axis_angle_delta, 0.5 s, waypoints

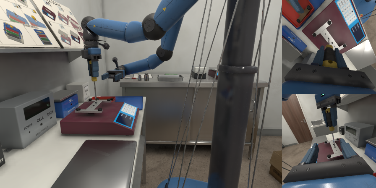R 473 -252 211, 41 91 -6, 91 -41 0, 70. L 547 -133 249, 0 0 -100, -48 88 0, 31. Base. Camera 463 740 363, -16 -96 -25, -99 17 -1

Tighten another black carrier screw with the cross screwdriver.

right position: 0.0 0.0 0.0
left position: 0.1 0.0 -0.3; rotation: -0.03 -0.07 1.00 3.2; gripper: 0.0
base: 0.0 0.0 0.0
